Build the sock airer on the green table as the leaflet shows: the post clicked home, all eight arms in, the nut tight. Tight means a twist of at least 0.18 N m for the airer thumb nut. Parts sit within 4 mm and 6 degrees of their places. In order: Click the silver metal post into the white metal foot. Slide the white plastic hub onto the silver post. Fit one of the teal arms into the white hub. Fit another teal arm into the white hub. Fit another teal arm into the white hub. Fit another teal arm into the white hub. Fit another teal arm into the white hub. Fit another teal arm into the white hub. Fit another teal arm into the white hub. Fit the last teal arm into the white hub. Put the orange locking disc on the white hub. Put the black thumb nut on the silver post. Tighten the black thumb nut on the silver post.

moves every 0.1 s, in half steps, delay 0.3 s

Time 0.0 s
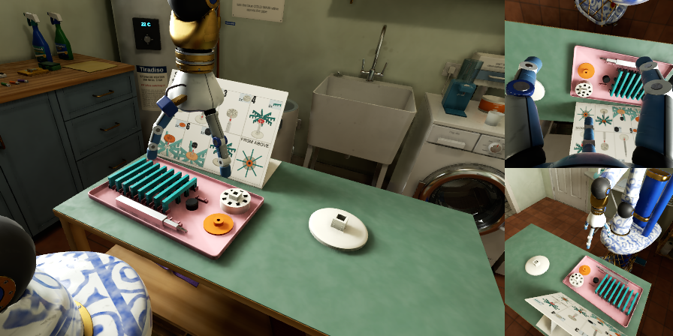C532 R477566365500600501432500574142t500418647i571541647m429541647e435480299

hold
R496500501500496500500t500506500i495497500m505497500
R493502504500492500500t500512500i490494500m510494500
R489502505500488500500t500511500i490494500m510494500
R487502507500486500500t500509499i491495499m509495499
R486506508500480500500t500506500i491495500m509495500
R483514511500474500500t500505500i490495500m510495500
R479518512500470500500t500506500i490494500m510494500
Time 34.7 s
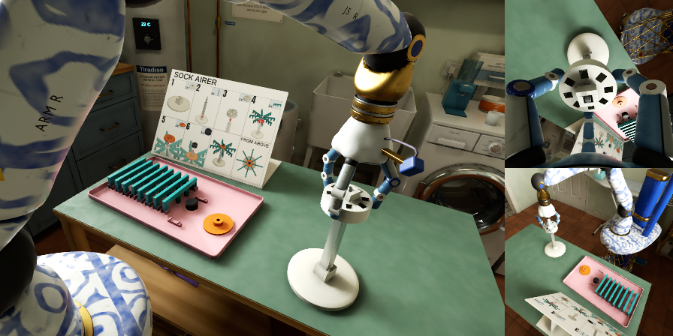C532 R544575346500600498401501511078t500451647i540523646m460522646e474493311

R499510501
hold
hold
Rt500513498i483491497m516490497
R499500501t500504500i494497500m506497500
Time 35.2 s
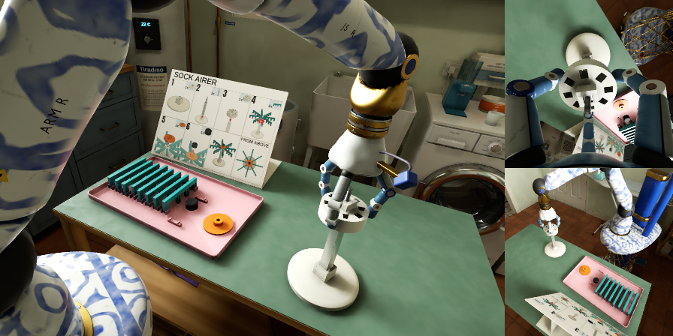C532 R544579346500600499401500511078t500451647i540523646m460522646e475494312

Rt500499500i501500500m499500500
R500500500t500499500i501501500m499501500
Rt500499500i501501500m498501500
R500496500t500499500i501502500m498501500
R500480500t500495500i505504500m494504500
R500458500t500499500i497499500m503499500
R497434503i491495500m509495500
R490418507500502500500t500501500i490494500m511494500
R464416520501506501500i489494500m511494500
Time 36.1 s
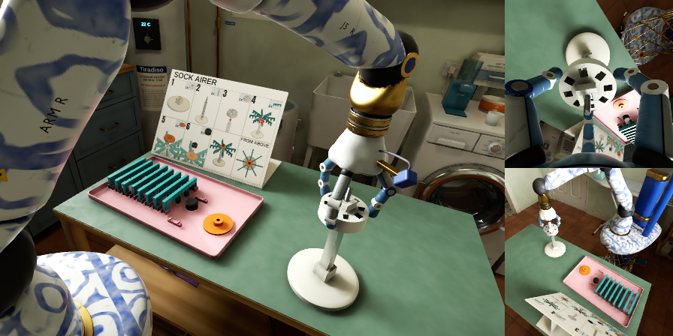C532 R544579347500600499401500511084t500448647i543524647m458524646e475494311

R437426535501508501500i489494500m511494500
R414466546500510500500i489494500m511494500
R403508555500512500500i489494500m511494500
R400542557500512500500i489494500m510494500
R401556556501510501500t500509499i493496497m507496497
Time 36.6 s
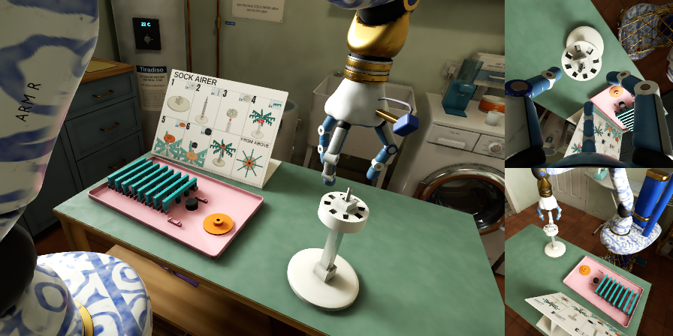C532 R537559350500600499401500514068t500447647i532518647m469518647e467489310

R401560556501510501500t500502500i498499500m502499500
R403562555501512501500t500506500i498499500m502499500
R403564555501512501500t500508500
R403562555501512501500t500512500
R403562555500510500500t500512500
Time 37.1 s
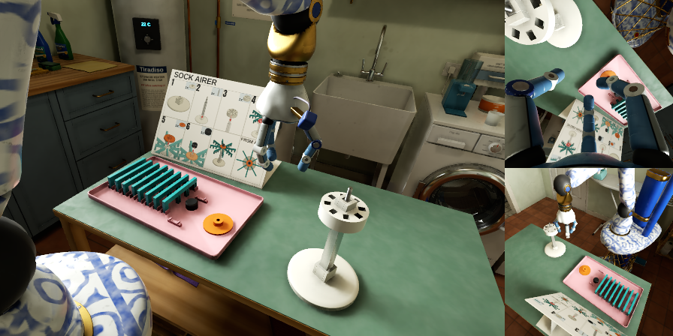C532 R511568365501600499403501524045t500452646i518511645m482510645e455485311

R401562553500510500500t500512500
R403564552501512501500t500512500
R403564555501512501500t500512500
R404564553501512501500t500504499i498499499m502499499
R404562553501510501500t500506497i490494495m510494495
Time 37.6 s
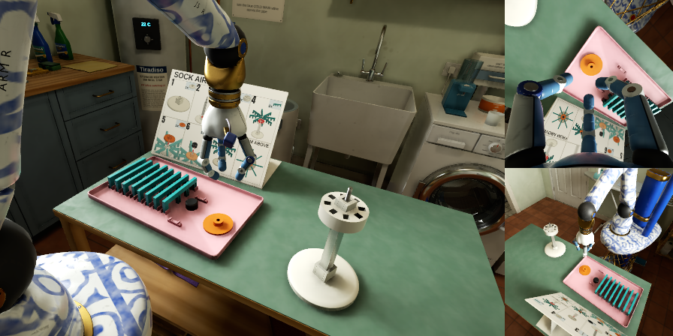C532 R485585379501600499406501534033t500466647i517510646m483510646e451485316

R408558552503510500500t500502500i500500501m499500500
R418556545503510500500m497502502
R446550530t500501502
R474540514t500501500i498499499m502499500
R493522504500502500500t500508497i490494494m510494495
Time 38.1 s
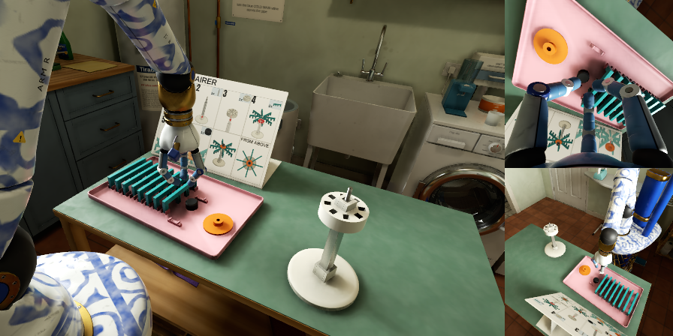C532 R460602393500600500410501544017t500478645i512507644m488507644e450490330

Rt500502500i501501500m499501500
Rt500500501
hold
hold
hold
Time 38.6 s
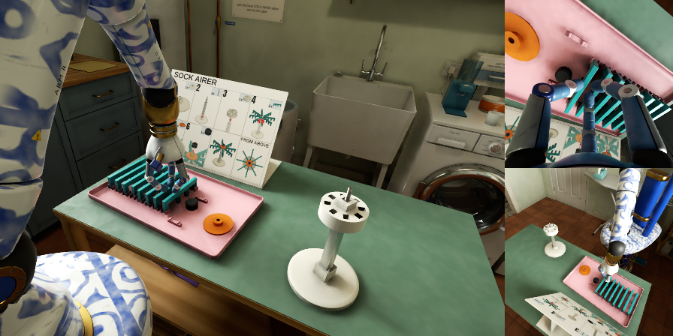C532 R453610397501600500412501547013t500483645i511506644m489506644e449493337

R504516502501498501500
R506530503
R503534503
R500528503t500503500i498498500m502499500
R500518500t500505500i496497500m503498500
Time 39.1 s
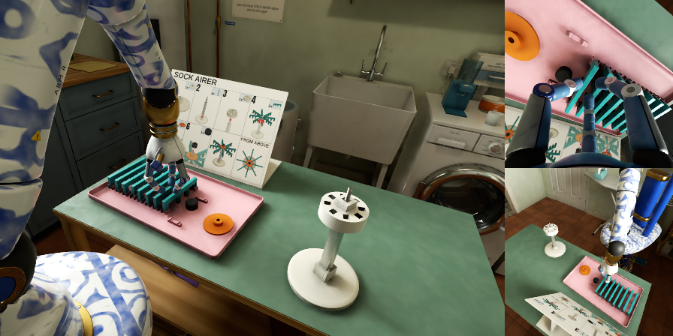C532 R453611397500600500412500547023t500481646i517510647m483510646e449494337

R500506500t500505500i496497500m504498500
R497500500t500505500i495497500m504498500
Rt500499500i495497500m504498500
Ri497498499m500499500
Rt500509496i490493494m509494495
